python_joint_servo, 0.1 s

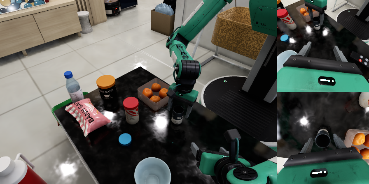R joints 28 25 -44 104 33 -98 32, 536 -142 70, 13 3 -99, 26 -97 0, 72. L joints 56 11 -45 47 90 -104 67, 652 61 153, -50 -59 -63, -67 73 -15, 80. Torso joints 376. Camera 974 143 654, -45 -58 -68, -76 64 -4
right.servo_j([0.484, 0.440, -0.771, 1.812, 0.584, -1.718, 0.552])
right.gripper.move(0.072)
left.servo_j([0.972, 0.186, -0.778, 0.812, 1.576, -1.810, 1.164])
left.gripper.move(0.080)
torso.move(0.376)

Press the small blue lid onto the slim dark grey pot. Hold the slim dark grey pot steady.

right.servo_j([0.535, 0.433, -0.743, 1.827, 0.622, -1.788, 0.557])
left.servo_j([0.913, 0.148, -0.752, 0.812, 1.599, -1.768, 1.222])
